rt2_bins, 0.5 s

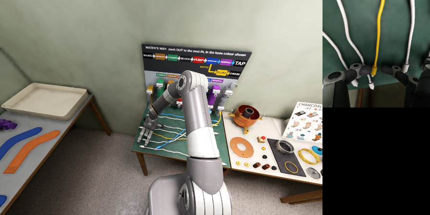R 592 167 785, 2 21 -98, -87 49 9, 22, tips 0 -23 156, 30 125 157, 0 22 160, -30 125 157. Base. Head -8 48. Camera 17 145 1712, 66 -9 -74, -14 -99 0

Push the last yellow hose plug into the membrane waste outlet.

0 128 128 128 128 128 128 231 128 131 127 128 128 128 128 123 128 128 128 128 128 128 128 128 128
